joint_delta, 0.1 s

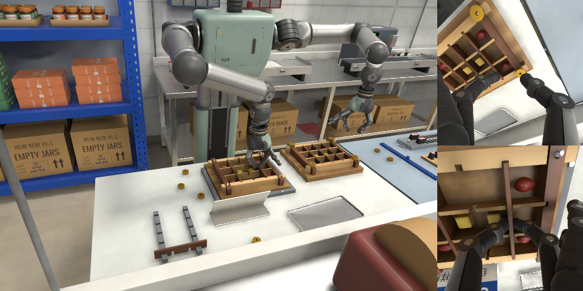R joints 88 10 -111 110 -66 -9 97, 380 18 64, -1 7 -100, -1 100 7, 0, tips 0 -9 145, 23 84 143, 0 9 146, -23 86 142. L joints 131 85 -136 120 -84 0 -5, 378 455 171, 0 0 -100, 62 78 0, 28, tips 0 24 145, 23 -101 131, 0 -22 147, -23 -103 129. Torso joints 782. Base. Camera 1252 -458 713, -81 29 -50, 31 95 4

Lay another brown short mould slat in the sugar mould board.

R498500499498501498498499t500513494i500500500m500480490r500503498 L500500500500500500500499t500500500i500497497m500501500r500499500 B500500500
